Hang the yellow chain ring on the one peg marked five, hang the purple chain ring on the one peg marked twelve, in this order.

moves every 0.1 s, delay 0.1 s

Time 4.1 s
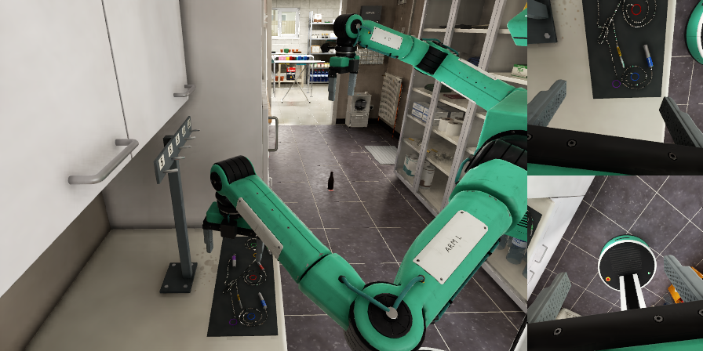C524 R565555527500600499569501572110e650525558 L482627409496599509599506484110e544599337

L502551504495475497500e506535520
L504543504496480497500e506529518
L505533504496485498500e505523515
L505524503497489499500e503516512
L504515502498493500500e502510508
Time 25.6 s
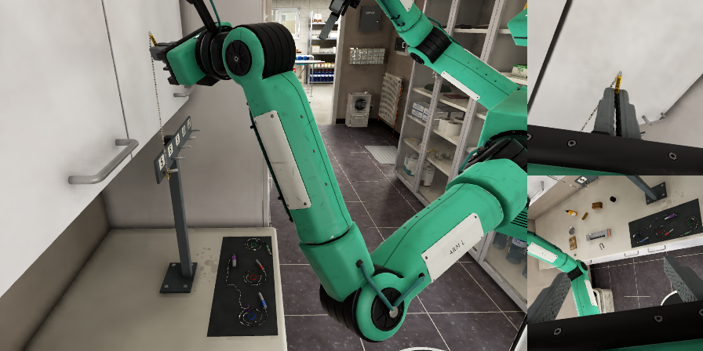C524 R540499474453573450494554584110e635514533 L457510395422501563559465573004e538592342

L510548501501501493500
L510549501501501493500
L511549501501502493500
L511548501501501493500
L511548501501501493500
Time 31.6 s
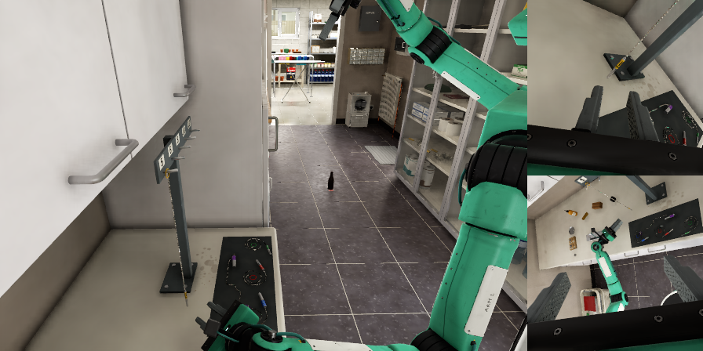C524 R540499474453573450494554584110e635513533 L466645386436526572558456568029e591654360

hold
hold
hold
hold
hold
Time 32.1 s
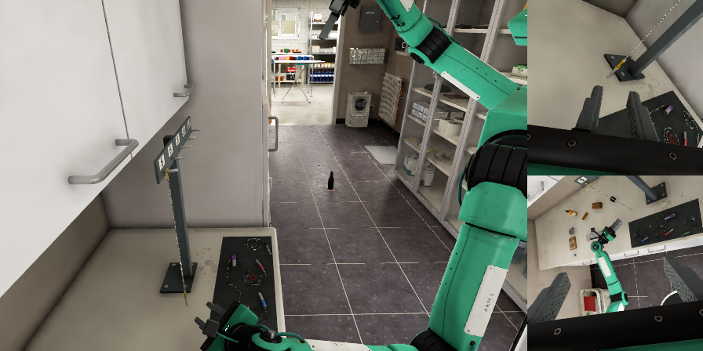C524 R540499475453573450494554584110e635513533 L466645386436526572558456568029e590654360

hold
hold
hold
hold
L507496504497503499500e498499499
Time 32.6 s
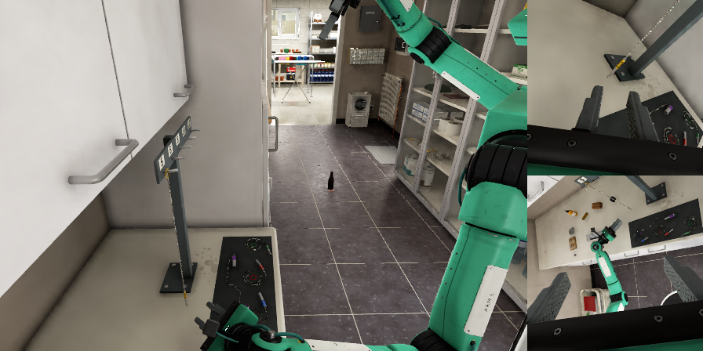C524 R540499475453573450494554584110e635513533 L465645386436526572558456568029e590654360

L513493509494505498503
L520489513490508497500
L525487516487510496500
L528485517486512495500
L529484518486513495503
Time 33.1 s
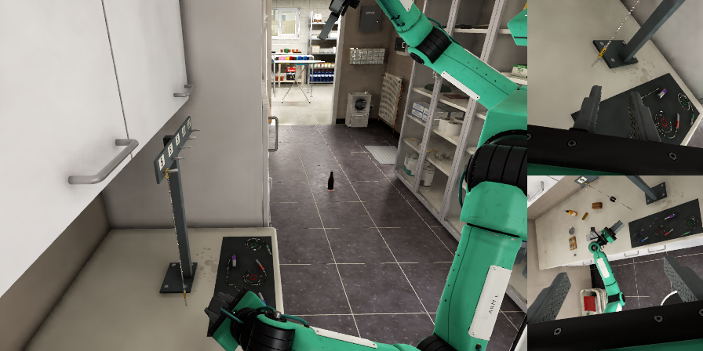C524 R540499475453573450494554584110e635513533 L473641391445538574564462567032e591652354

L528484519485513495500e489485478
L527486519485512495500
L524488521485512495500
L521489521485512496504
L516491523485513496500
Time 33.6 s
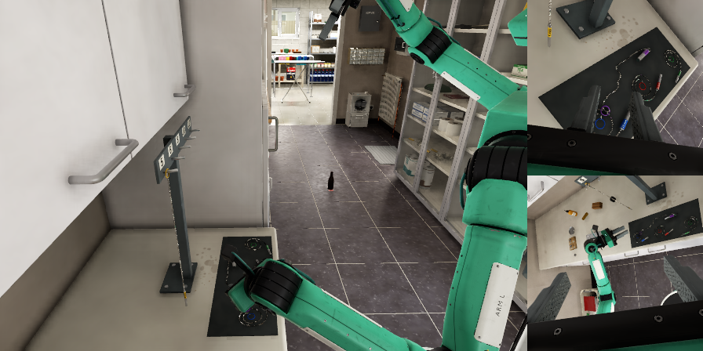C524 R540499475453573450494554584110e635514533 L486635401465562570575474561035e586644342

L512494525485513496500
L507498528485512497500e464477498
L503501530485512498503e462476503
L496504532484512498500e458474508
L492506534484512499500e455472514
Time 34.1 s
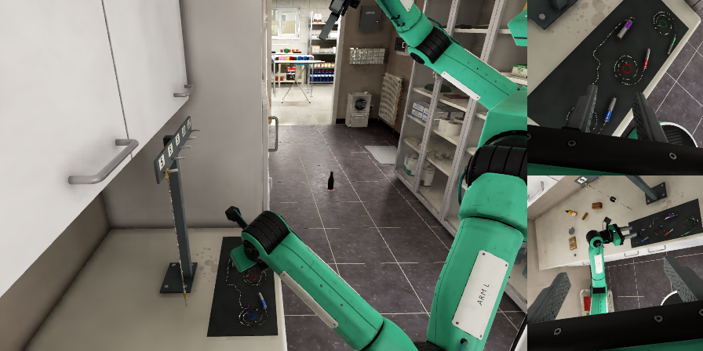C524 R540499474453573450494554584110e635514533 L491634415483581556586484549042e570632339

L489509535485511499500e455475522
L487510535485511499503e458480531
L486510535485511499500e461486541
L486510536485512499500e465490548
L487510536484512499500e469492553
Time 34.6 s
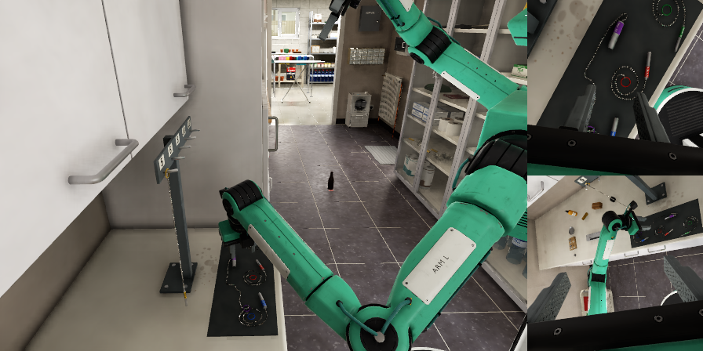C524 R540499474453573450494554584110e635513533 L485639433494595532594494533045e548620351

L487510536484512499503e471488553
L487512534486511499500
L489516530488509500500e482489544
L494520519492506500500e489491526
L499520507
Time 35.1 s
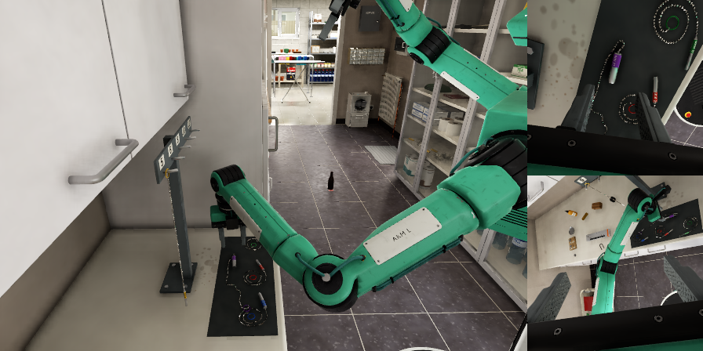C524 R540499475453573450494554584110e635513533 L477647451500600506599499515048e534615376

L501513499
L502505499
hold
hold
hold
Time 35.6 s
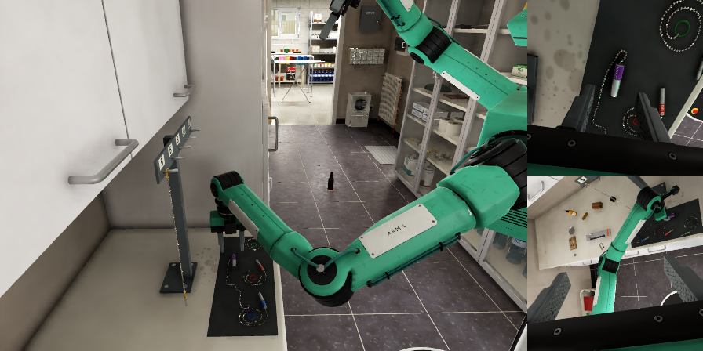C524 R540499474453573450494554584110e635513533 L476653452500600503599500512048e533614378

hold
L502506498
L503514497499500500500
L504520496498500500500
L503521497498500500500
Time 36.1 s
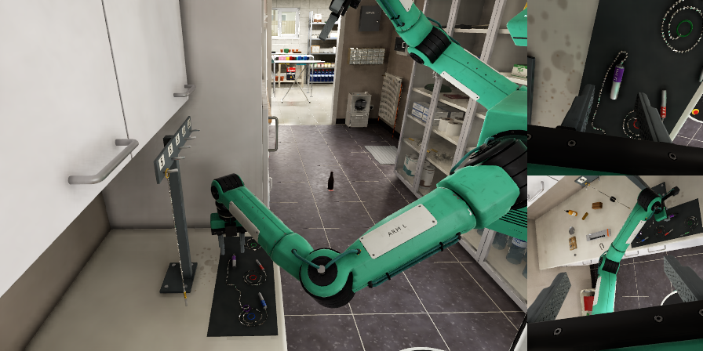C524 R540499474453573450494554584110e635513533 L476656452500600502599500512048e534615378

L502518498
L502513499
L502507499
hold
hold
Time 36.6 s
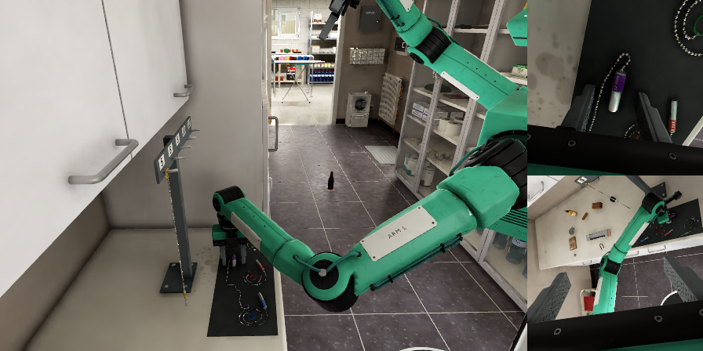C524 R540499475453573450494554584110e635513533 L477665451500600501599500512048e535617377

hold
L501499500
L501500500499500501500
L501501500
L502502500
L502502500
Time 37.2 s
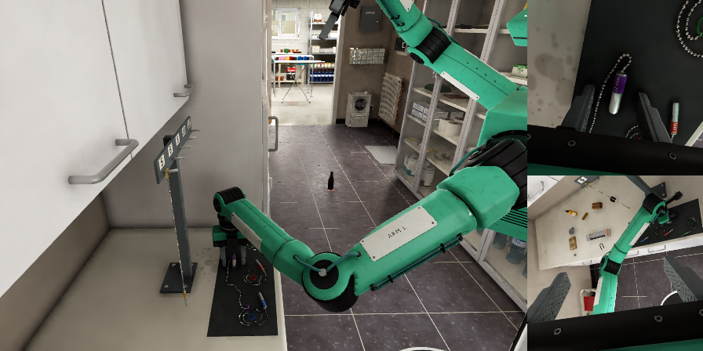C524 R540499475453573450494554584110e635513533 L477665451499600500599501512048e535617378

L502502500
L501503500
L501499500
hold
hold
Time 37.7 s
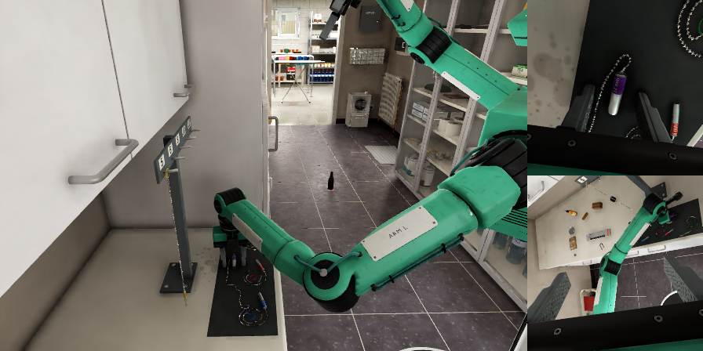C524 R540499475453573450494554584110e635513533 L477666451499600500599501512048e536617378

hold
hold
hold
L501497500
L501496500500500500495
hold
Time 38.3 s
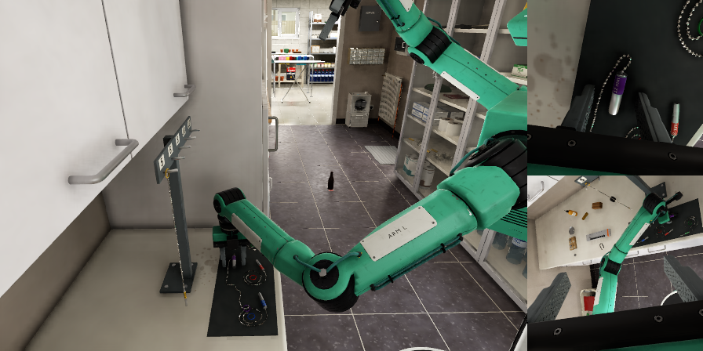C524 R540499475453573450494554584110e635513533 L477666451499600500599501512047e535617378

L502497500500500500495
hold
L502498500500500500495
hold
L501499499500500500495
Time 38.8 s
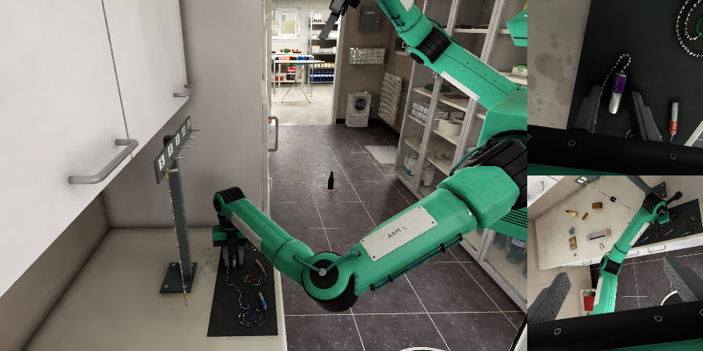C524 R540499475453573450494554584110e635513533 L477665451500600500599500512033e535617378

hold
L502499500500500500495
hold
L502499500500500500495
hold
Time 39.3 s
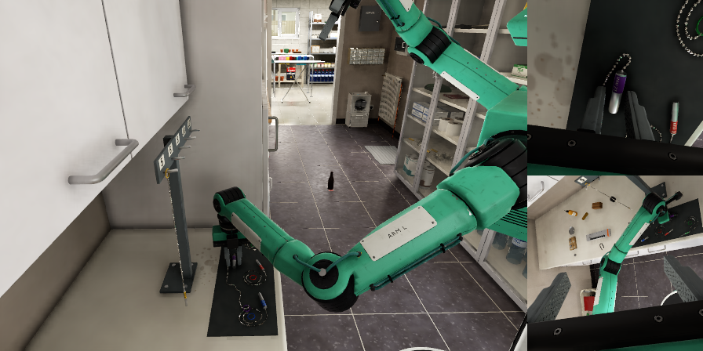C524 R540499475453573450494554584110e635513533 L477665451500600500599500512018e535617378

L501498500500500500495
hold
L501499500500500500496
L502499500
hold
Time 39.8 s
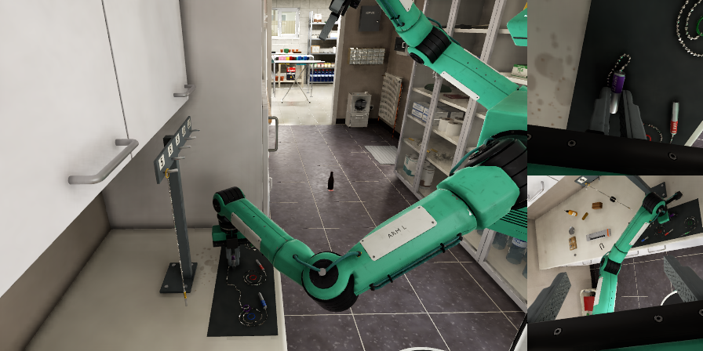C524 R540499475453573450494554584110e635513533 L477665451500600500599500512011e535617378

hold
L501499500500500501497
L501499500500500501497
L501499500500500500497
L501499500500500500497
L501499500500500500497
L502499500500500500497
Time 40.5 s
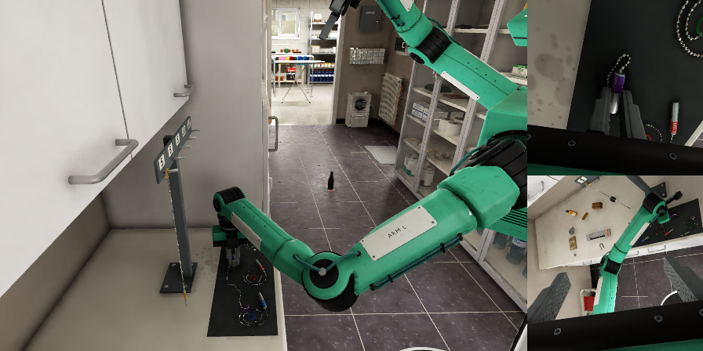C524 R540499475453573450494554584110e635513533 L477665451500600500599500512011e535617378

L502495500500500500497
L502490500500501500497
L501481499501500501497
L501474498501499501497
L503467494502497502497
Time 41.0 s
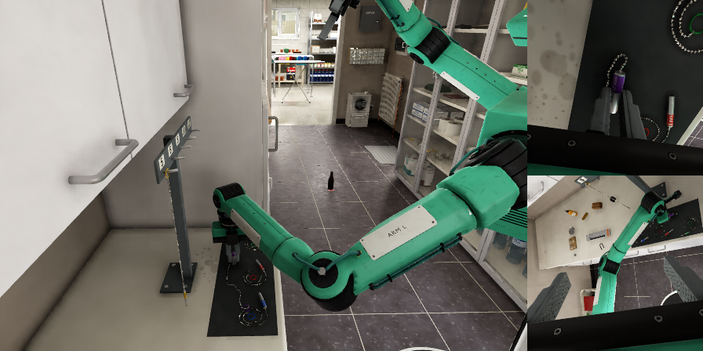C524 R540499475453573450494554584110e635513533 L477661451499600500599501512011e535616377

L506462488504494503497
L507458481506491505497e503492471
L509455475508488506497e506491465
L510453473509487506497e508488461
L510452473509486507497e508484461
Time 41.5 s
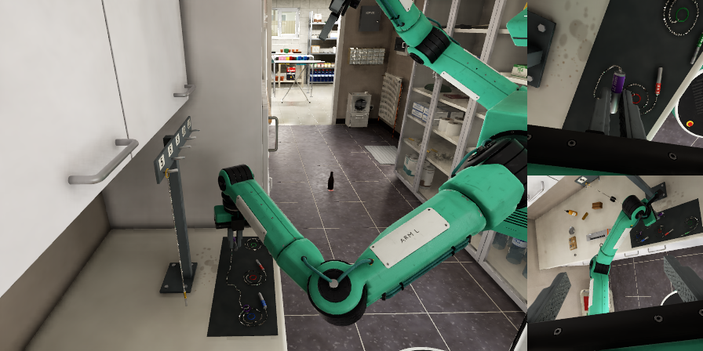C524 R540499474453573450494554584110e635513533 L480640442491599510596506527011e535611364

L509452474509486507497e509483462
L509451475510487507497e510481464
L508449478510487507497
L506447485510487507497
L502445494509488508497
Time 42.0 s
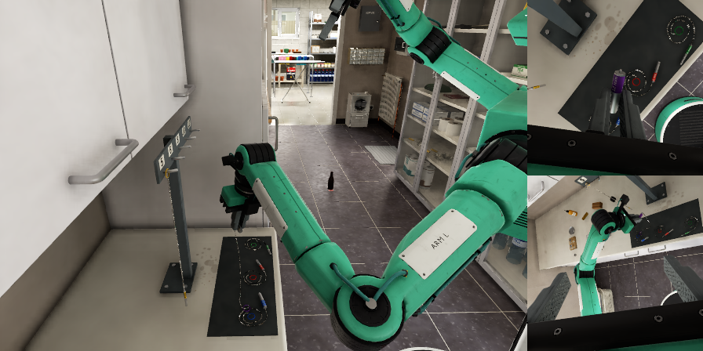C524 R540499474453573450494554584110e635513533 L484615429475594523585510551011e541601344

L499444505509489509497
L496446516509491509497e487497518
L493450525508493508497e481501532
L491454531507495508497e478501541
L490456535506496508497
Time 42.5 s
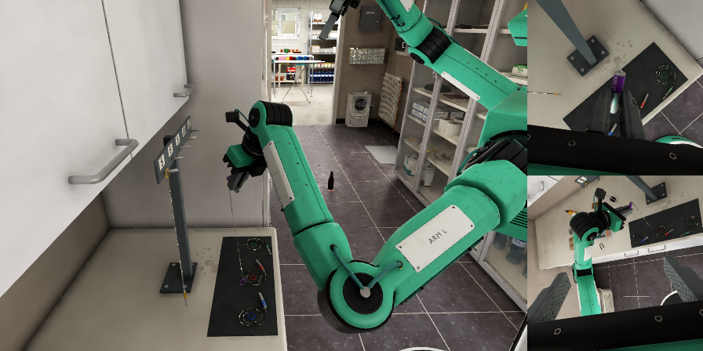C524 R540499475453573450494554584110e635514533 L481588436457585532574513566011e536596347

L490457536505496508497
L490457537505496508497e481484537
L490456536506496508497e483481536
L490455534506496508500
L490454531506496508497
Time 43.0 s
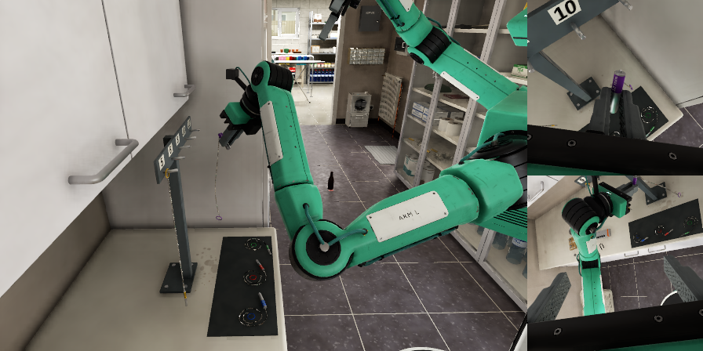C524 R540499475453573450494554584110e635513533 L475565454444574536567515573011e526590368

L491451528506496508497e489473530
L492448523506496508497e491470525
L493445518506497508500
L495444514506497508497e495472521
L496443510505497508497e496465516
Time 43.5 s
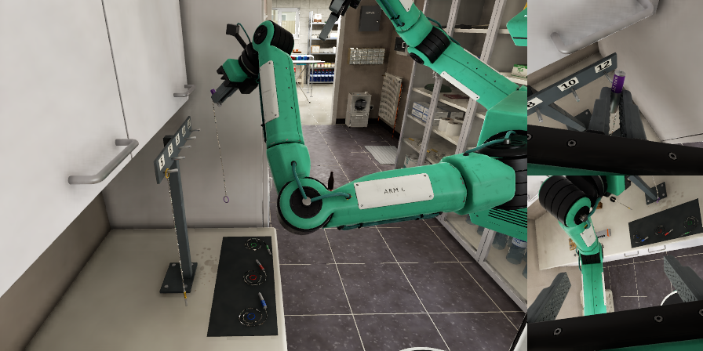C524 R540499475453573450494554584110e635513533 L470539467432562539560516579011e520577385

L496442505505496507497
L497443503505497507497
L497445502505497506497e501468514
L498450501504497506497e502468507
L499456500504498505500e502472507
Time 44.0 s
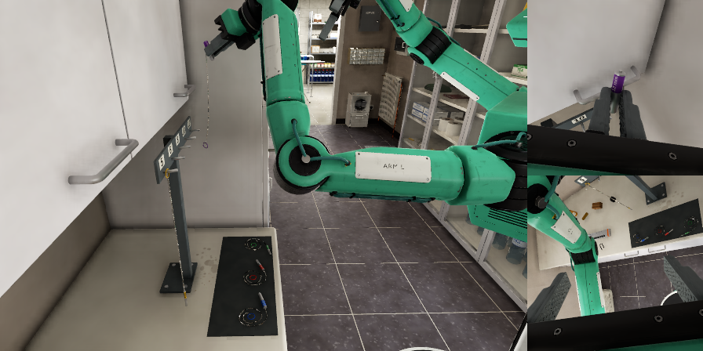C524 R540499475453573450494554584110e635514533 L467511469423551539553516584011e519559393

L500464500503499505497
L500473501502499504500
L500480501502499503497
L501487501501499501497
L502494500500499501497
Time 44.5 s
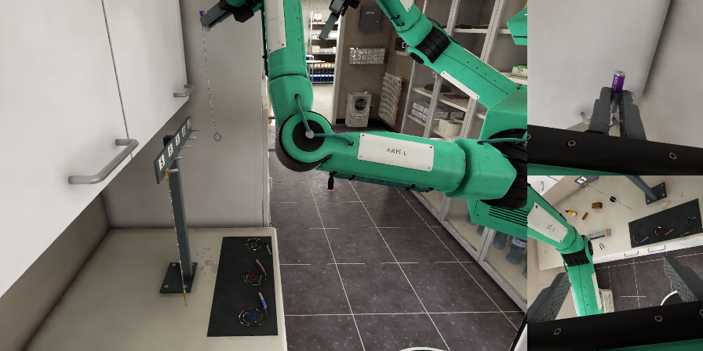C524 R540499475453573450494554584110e635513534 L466496469419544539550515585011e520549396

L503498500500500501497
L502499499501500501497
L502498500500500500500
hold
L503498501500500500497
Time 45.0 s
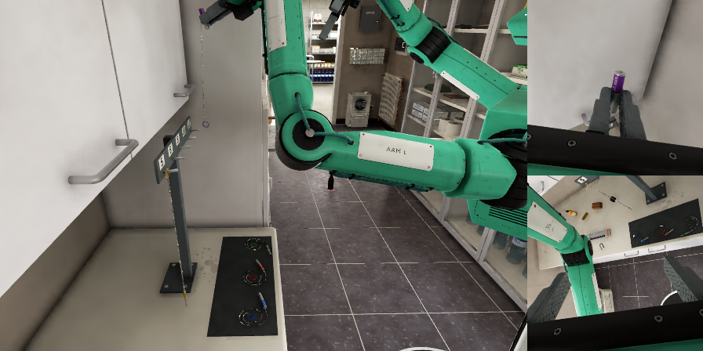C524 R540499474453573450494554584110e635513534 L466495469419544539549516586011e520548397

L503499500500500500497
hold
L503499499500500500497
L503499500500500500497
hold
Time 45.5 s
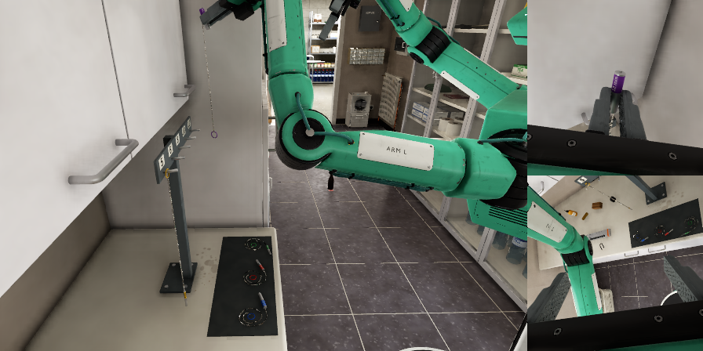C524 R540499475453573450494554584110e635513534 L466495469419544539549515586011e520548397

hold
hold
hold
hold
hold
